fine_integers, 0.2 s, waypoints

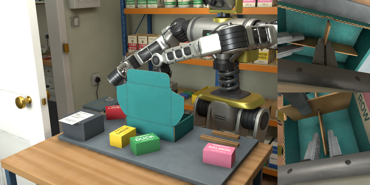R 406 -112 919, -12 70 -71, 99 16 0, 18. L 374 -57 949, 0 0 -100, -17 99 0, 2. Base. Camera 1268 749 1390, -66 -69 -29, -71 70 -4
40555,-11245,91900,-15898,-18795,-6624,1840,37436,-5731,94925,2599,-31285,37,198,0,0,0

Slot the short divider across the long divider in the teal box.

40564,-11274,91913,-15913,-18777,-6625,1840,37436,-5731,94425,2605,-31288,35,0,-9,-1,0
